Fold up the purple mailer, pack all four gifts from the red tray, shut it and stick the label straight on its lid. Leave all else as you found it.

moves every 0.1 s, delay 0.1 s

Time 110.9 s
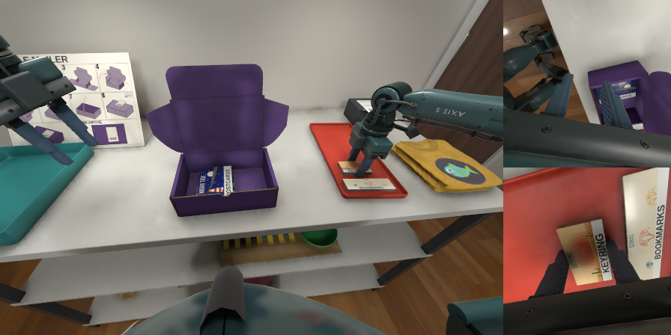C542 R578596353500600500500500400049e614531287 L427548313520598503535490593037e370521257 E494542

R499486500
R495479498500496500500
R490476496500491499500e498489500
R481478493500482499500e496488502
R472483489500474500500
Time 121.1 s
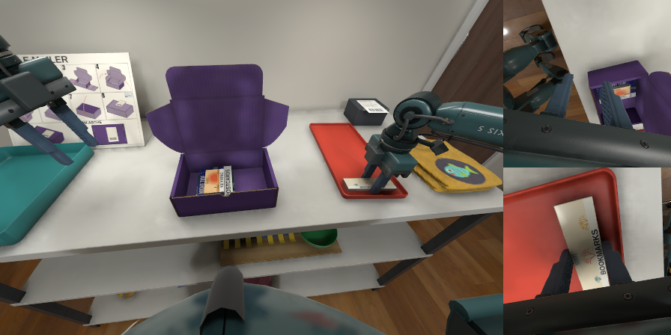C542 R580594335500600500500500400039e623532274 L427548313520598503535490593037e370522257 E494542

R488474500500489500500
R476477501500479500500e491487513
R467483501500472499500
R463486501500468499500
R463487501500467500500
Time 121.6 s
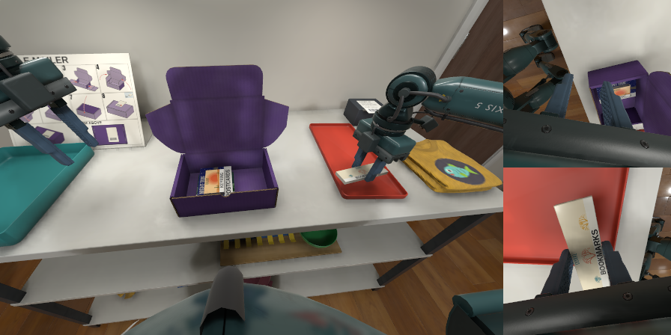C542 R568583336501600500538500408039e618527281 L427549313520598503535490593037e370522257 E494542

R462488502500466501500
R462488502500467500500
R461487501500467500500e478487521
R462487501500467500500
R461487501500468500500
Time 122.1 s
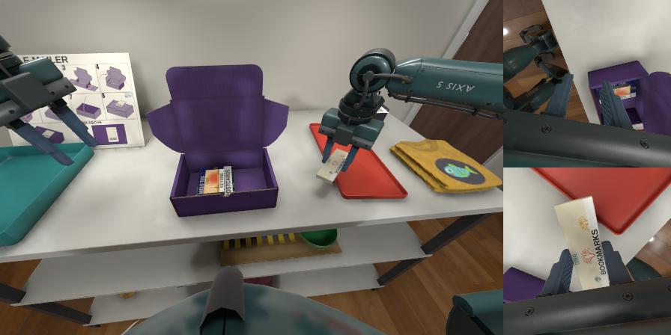C542 R546576337500600500587500451039e608521292 L427548313520598503535490593037e370522257 E494542

R459489500500469500500
R455492499500473500500
R451494499500478500500
R447497498500482500500e460492522
R445500497500485501500e458493520
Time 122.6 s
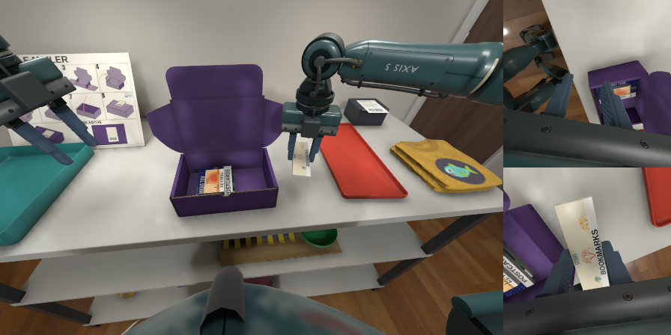C542 R524572337501600500599499489039e591518304 L427548313520598503535490593037e370521257 E494542

R445502497500486501500
R448504497500487500500
R457512498501490500500
R469521500501493501500
R483533503500496501500
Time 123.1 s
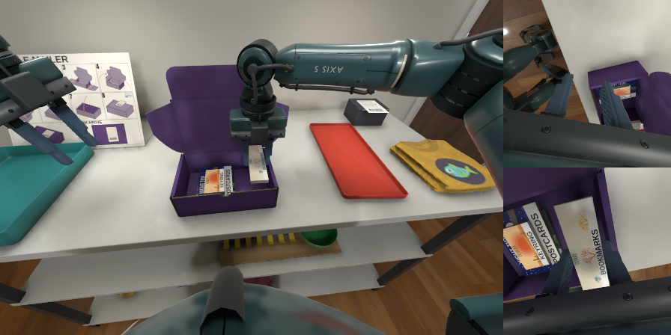C542 R500577336500600500600500509039e571519312 L427548313520598503535490593037e370521257 E494542

R492540504
R497540504500499500500
R499534503
R500523502
R501514500
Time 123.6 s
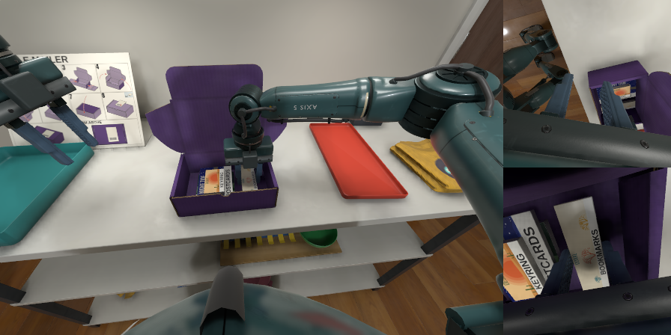C542 R497595338500600500599500511039e568528314 L427548313520598503535490593037e370521257 E494542

hold
hold
R500500501
hold
R500500500500500500509
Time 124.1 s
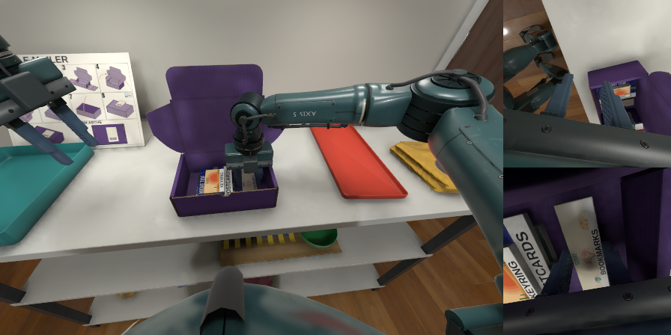C542 R498597338500600500599500511039e568529315 L427548313520598503535490593037e370522257 E494542

hold
hold
hold
hold
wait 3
R500498500
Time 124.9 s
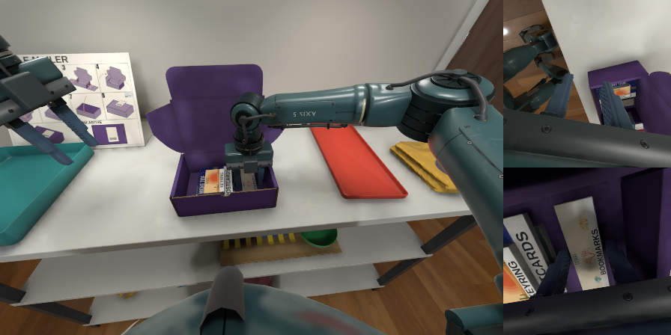C542 R498597338500600500599500511048e568529315 L427548313520598503535490593037e370522257 E494542

R500491500e499491499
R500480500
R500465498
R502454496
R509455495
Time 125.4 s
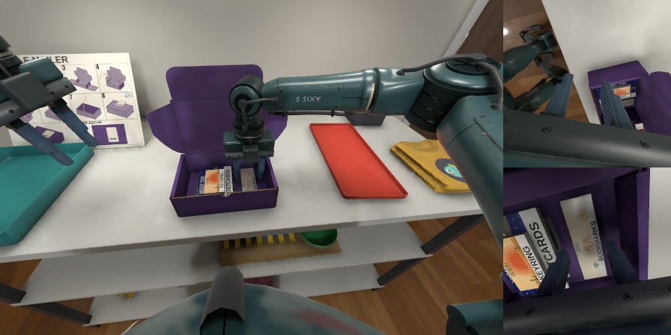C542 R498584337500600500599500511048e569522313 L427549313520598503535490593037e370522257 E494542

R520463497
R536479500
R548492503
R555499504
R554499504500502500500e544502480 L500500501
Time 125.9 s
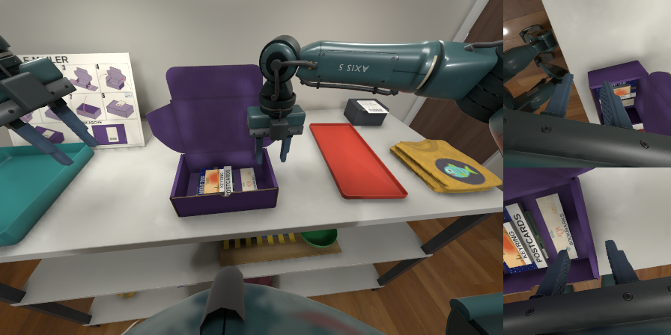C542 R517573337500600500599500511048e586519307 L426548313520598503535490593037e370522257 E494542

R546495504499506501500 L501499505500498499500
R535489504498511501497 L503498510499496499500
R520482503497519502500 L505497519498493498500
R508476502497526504496 L506496527497491497500
R500472502496530505500 L507495531496490496500
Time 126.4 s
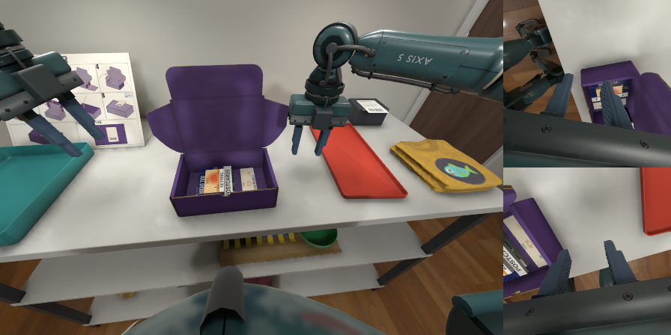C542 R533565338494600497598505479042e598518299 L429547322524597502524492597037e373520263 E494542

R496470503496532505497 L508495532496489496500
R494471503496532505500e497485496 L508495532497489496500
R494470503496532505500 L508495533498489496500
R494471504495533505500 L508494533497489496500
R494473508494533505497 L508495533497489496500e519493521
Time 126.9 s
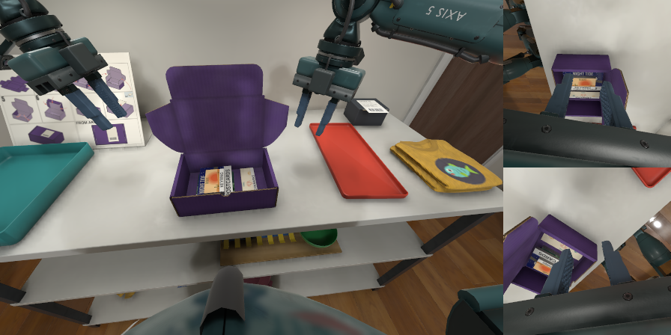C542 R530550340484599496573509432039e597511297 L433544337530595500506498600037e382517275 E494542

R493478517493532506500 L508495531497489496500e519493519
R491483525492531507500 L507495529498490496500e519494518
R490490534491530507500 L506496523498492497500
R490494539490528507500 L504497516499494498500
R492497534491522506500 L502499508
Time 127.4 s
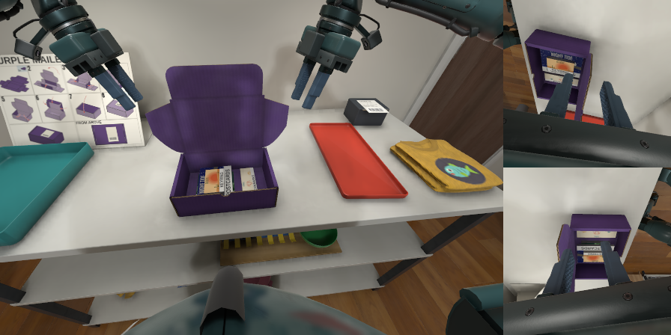C542 R525542356468595493521500402036e589509302 L437542350536593501489503599037e391515283 E494542

R495498524494516505500
R497499512
R499500504500502501500
hold
hold
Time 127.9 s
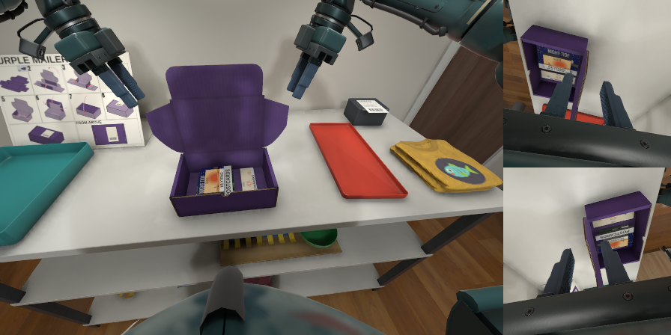C542 R524542361465593493511497401036e584510304 L437542351536593502489502599037e391515284 E494542

R498505499 L502504499
R496510497501500500493 L504510499500500500492
R493518496 L507518499501500500500
R492522496501500500480 L509523498501500500483
R492520498501500500500 L508520498501500500500
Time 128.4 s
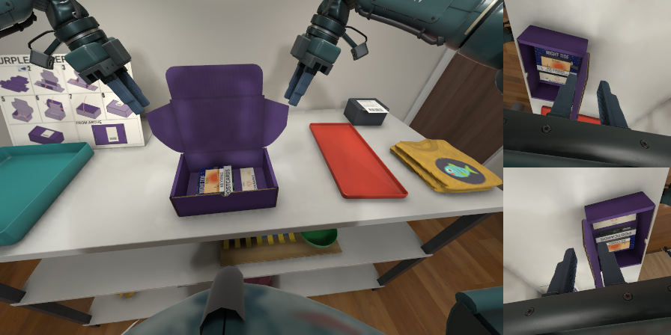C542 R522548359465593494511498401020e586513304 L439548350536593503489501599020e390517283 E494542

R495514499501500500480e502502500 L506514500500500500480
R498507499 L503507500
hold
L500501500
R500500500500501500500 L500501500500499500500
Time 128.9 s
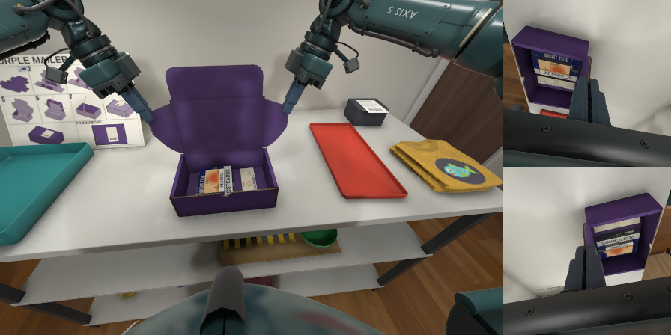C542 R521552359465593495511499401002e587513304 L441552350536593503489501599002e389519283 E494542

R500500498500506500500 L501501498500494500500
R499500494500512500500 L502501495500488500500
R498500490500522500500 L504501491500478500500
R497500486500530500500 L506501488500469500500
R495500484500537500500 L509500486500463500500
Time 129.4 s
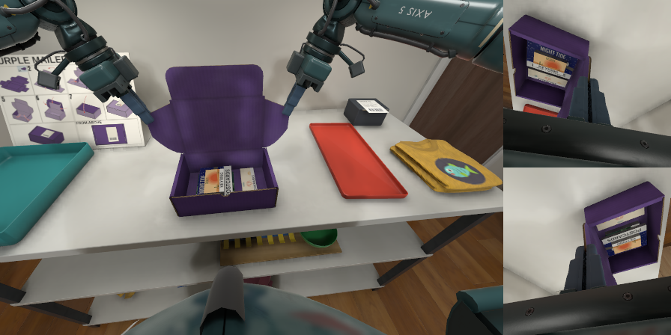C542 R520552355465594506481500402002e593511300 L442552346533594513461501592002e384518278 E494542

R492500483499540500500e509480485 L512500486500460500500e493488484
R489500484500541500500e500476487 L514500486500459500500e498484489
R488500484500540500500e493475490 L516500488501459499500e503482494
R486501485501540501500 L517500489502460499500
R485502486502539501500 L518501491503462499500
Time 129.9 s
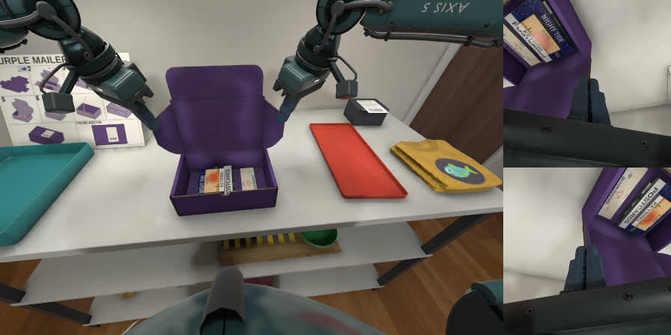C542 R515552347478593529421500439002e593500294 L448552339515593532410500543002e383511273 E494542

R485503488504536502500 L518502492506464499500
R486504490506532503500 L517503494508467499500
R488506492509528504500 L515505495511472498500
R490508494512522504500e478481494 L511507497514479498500
R494512497516514505500e483485493 L507511499518487500500e507492501
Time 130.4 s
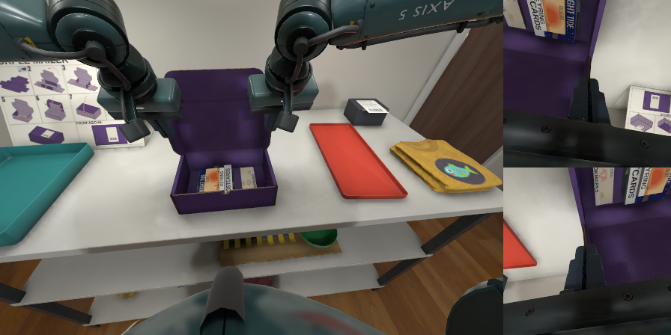C542 R509555342496585553400500492002e581489291 L456555336493585552401500486002e391503276 E494542

R497515499520507504500 L503513500521493501500
R499517501521503504500 L501515502523497502500
R499518504521501503500 L500517503523499502500
R500519505520500503500 L500517505522500503500
R500519506520500503500 L500517506521500503500
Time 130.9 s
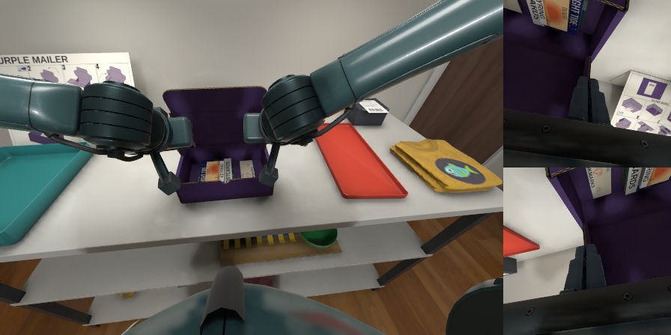C542 R508563343494561579400497494002e573487293 L456563337489562578401503484002e393505280 E494542

R500518506519500503500 L499516506520500502500e510515518
R499517506517500502500 L499516505519501502500
R500514504514500502500 L499512504515501502500
R500510503510499501512 L500509503511501502500
R500505501505499501500e496511507 L500504501506500502500
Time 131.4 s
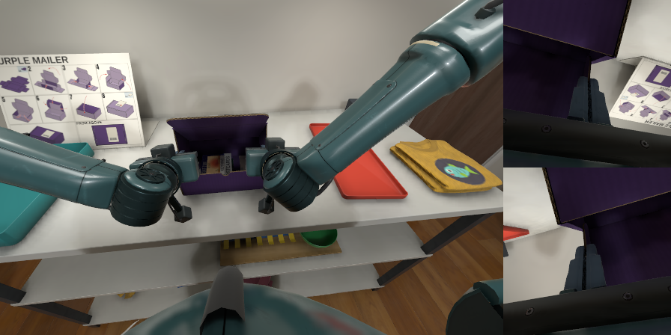C542 R508571345491535593400497492007e564496303 L456571339488536592401504486002e397514287 E494542

R500501498502500501515e500505503
R501497492 L501499500501500500500
R501494486
R501494486
R503496490499500499503
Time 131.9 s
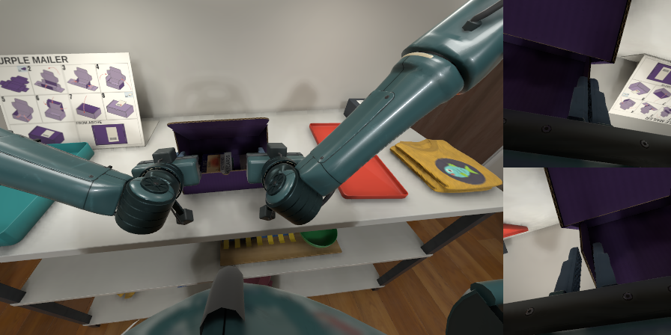C542 R508569340491535593400496492020e564496303 L456571339488536593401504486002e397514288 E494542

R510497497494499498500
R520497501489497496507
R530492505484492493500e570494471
R533486507482486490508e585503460
R528480506484481490500e574503453
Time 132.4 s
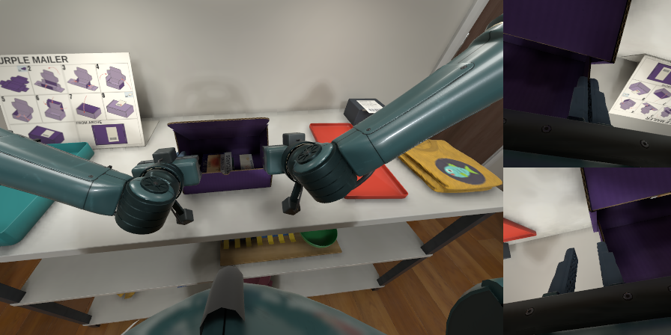C542 R519566341486554583402503482035e589494291 L456571339488536593401504486002e397514288 E494542

R519478505487478490500e547491451
R512477505489477490508e523483457
R506478505490478491500e512487470
R502479504491479492500e511500487
R498479503490478491508e512513502
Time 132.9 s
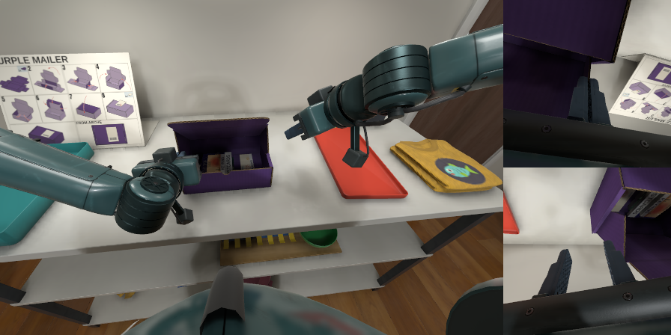C542 R526554344469573561417510445043e604490273 L456571339488536593401504486002e397514288 E494542

R492476501488475489500e507521517
R485473499487472488506e495519528
R479473498486470488500e479508532
R474476497486470488500e464496532
R466482497487471489500
